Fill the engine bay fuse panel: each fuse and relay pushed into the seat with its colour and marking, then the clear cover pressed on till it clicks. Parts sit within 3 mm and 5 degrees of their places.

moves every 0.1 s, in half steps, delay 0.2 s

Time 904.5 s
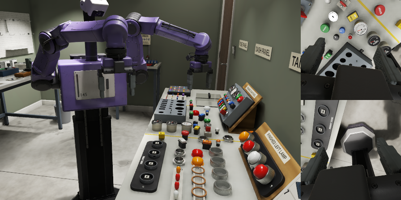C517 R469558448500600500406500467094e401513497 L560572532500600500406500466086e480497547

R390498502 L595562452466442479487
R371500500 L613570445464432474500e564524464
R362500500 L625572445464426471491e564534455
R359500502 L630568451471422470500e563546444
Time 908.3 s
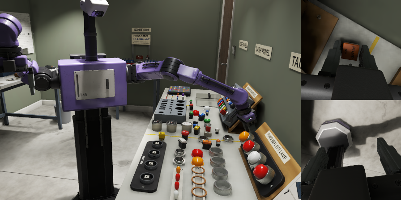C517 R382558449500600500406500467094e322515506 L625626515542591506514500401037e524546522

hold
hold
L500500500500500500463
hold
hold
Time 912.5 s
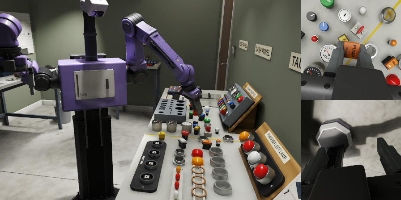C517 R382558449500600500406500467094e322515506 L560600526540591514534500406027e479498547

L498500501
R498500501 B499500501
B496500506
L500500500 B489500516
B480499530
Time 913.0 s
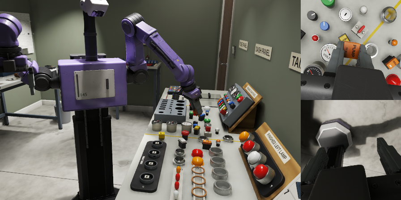C517 R382558449500600500406500467094e322515506 L559600527539591515534500406027e479498548

R501496506 B471499543
L500498509 B463498554
B456497563
R501498502 L498498505 B451497571
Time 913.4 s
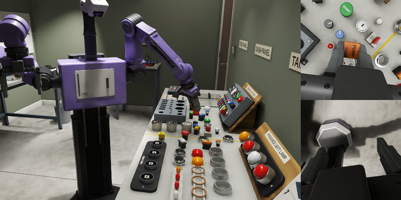C517 R390558454500600500409500458094e326515507 L560600548538591518542501409027e477498565

B447496575
L499498503 B444496579
B443495581
B444495579
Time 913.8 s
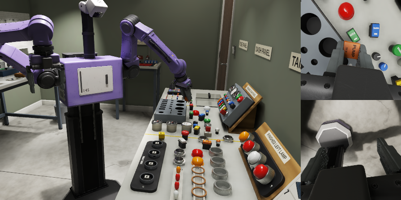C517 R408558471500600500420500440094e334515508 L553600598533591526560500420027e469497598

B445495576
R499502498 B448496570
L498498496502500499500 B453496563
B459497555
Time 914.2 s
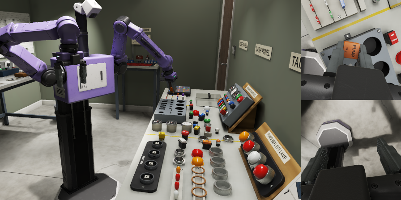C517 R421558490500600500434500425094e340515511 L537600645527591532575500434027e457497623

B466498545
R500502496 B474498534
L502500495 B482499524
B491499511
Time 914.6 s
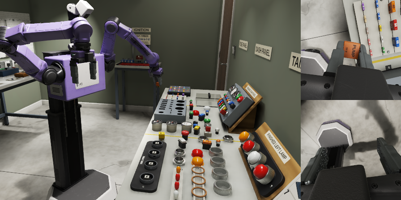C517 R428558508500600500448500415094e345515514 L516600680522591536585500448027e441498644

R500502496 L503500494 B503499506
B516499513
B529500526
R510504497 L508504498 B542501539
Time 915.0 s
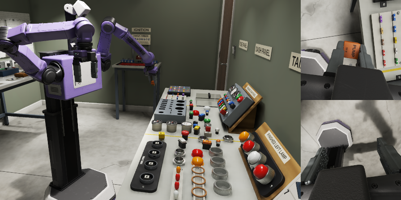C517 R429558512500600500451500413094e348515514 L510600687521591537588500452027e438498648

R512502501 B552502547
L506504503 B559502551
B562503553
L498500501 B563503553
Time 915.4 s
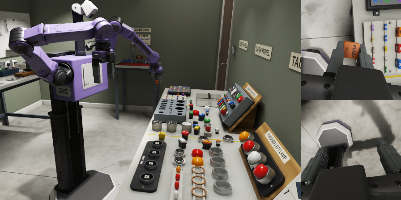C517 R459558510500600500461500408094e381515503 L521600693516591539592500461027e454498647

B560503550
B554502545
B545502538
L496498502 B533501528
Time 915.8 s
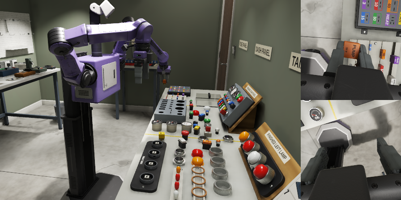C517 R500558512500600500474500403094e422515495 L535600702510591541597501475027e474498647

B519501517
R488496499 L495496498
R488496499
hold
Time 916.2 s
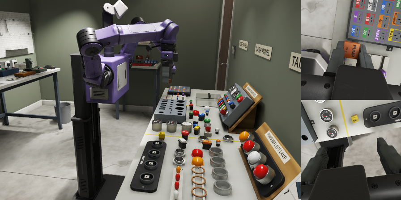C517 R519558516499600500482500402094e439515493 L540601709507591542598501482027e482498649

hold
hold
hold
hold
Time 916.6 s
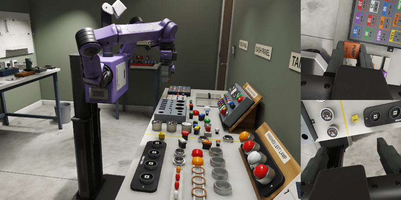C517 R517558516500600500481500402094e438515493 L539600708507591542598500482027e481498648

hold
hold
hold
hold
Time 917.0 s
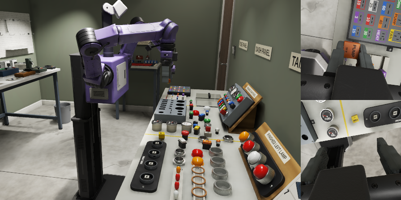C517 R517558516500600500481500402094e438515493 L540600708507591542598500482027e482498648

L521500509 B500500500
L543500521
L575500535
L601500546
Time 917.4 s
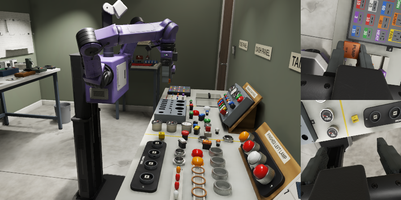C517 R518558516500600500481500402094e438515493 L540600708507591542598500482027e482498649

L619500555
L627502557
L628508559
L622522555
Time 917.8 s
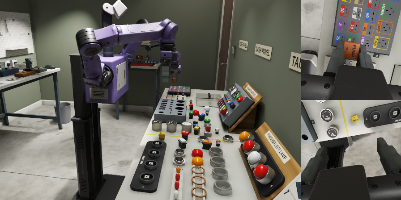C517 R518558516500600500481500402094e438515493 L556600715507591541598501482027e496503657

L602548548
L578572536
L548580522
L524572512
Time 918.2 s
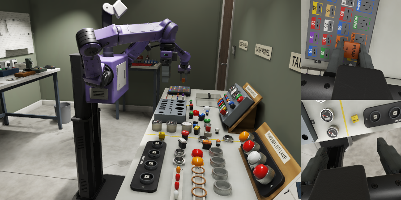C517 R518558516500600500481500402094e438515493 L574604723506591542598501482027e509514665

L509548504
hold
hold
hold
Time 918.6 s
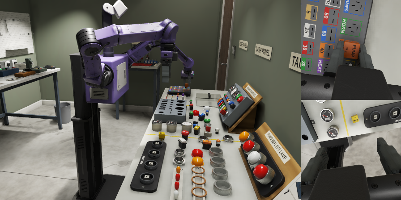C517 R518558516500600500481500402094e438515493 L579615726507591542598501482027e514520667

hold
hold
L500502496
L501504493499500498500
L501506493
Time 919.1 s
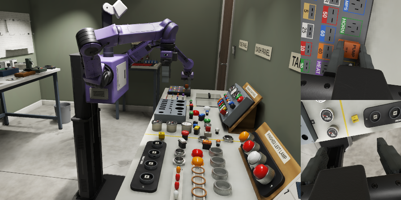C517 R518558516500600500481500402094e438515493 L579616726507591542598500482027e514520667

L500506496
L499508498
L500512500
L500516500
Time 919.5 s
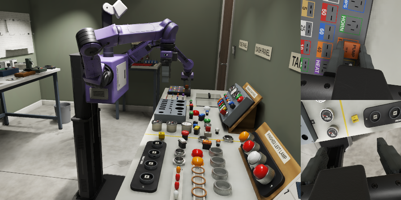C517 R518558516500600500481500402094e438515493 L579616725508591542598500482027e514520666

L500518500
L502522499
L500524500498500501500
L500528500
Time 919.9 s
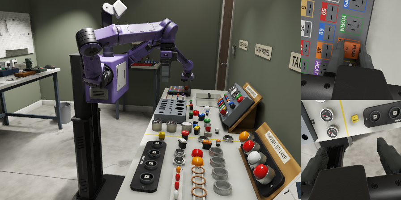C517 R517558516500600500481500402094e438515493 L579618725508590542598500482027e515521666

L500532500
L500538500
L500542500
hold
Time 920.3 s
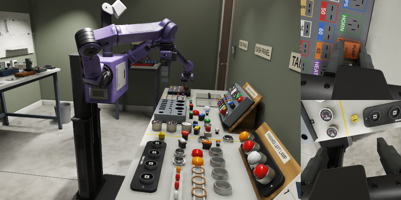C517 R517558515500600500481500402094e438515493 L579619725509590543598499482027e516522666

L500532500
L500516500
L500500500
L500498500
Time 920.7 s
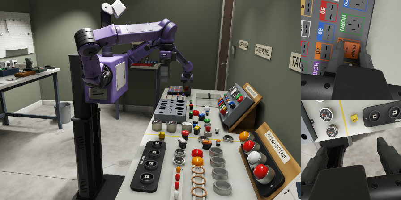C517 R517558515500600500481500402094e438515493 L579620725509590543598499482027e516523666

hold
L499496498
hold
hold
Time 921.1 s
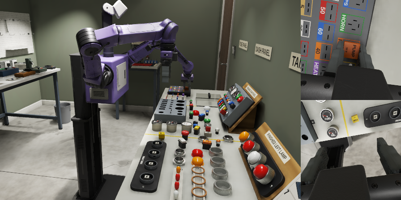C517 R518558516500600500481500402094e438515493 L579620725508591542598500482027e515522666

hold
L501494497
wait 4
L501496497500500500510
L499498498500500500508
L497502499500500500500
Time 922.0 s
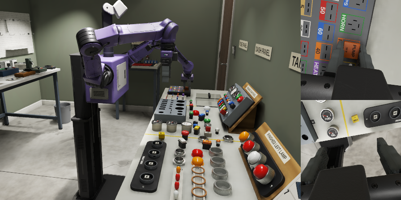C517 R518558516500600500481500402094e438515493 L579620725507591541598500482029e515522666

L498500501
L499482503
L500458500
L496430497
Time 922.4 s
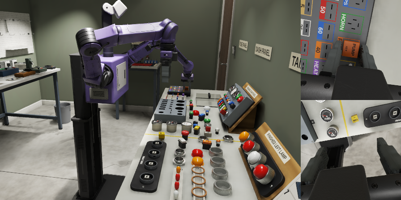C517 R517558516500600500481500402094e438515493 L579619725508591541598500482035e515521666

L490412494498500501497
L469410480491500500500e445436507
L443424465483500502496
L416450445473500505500
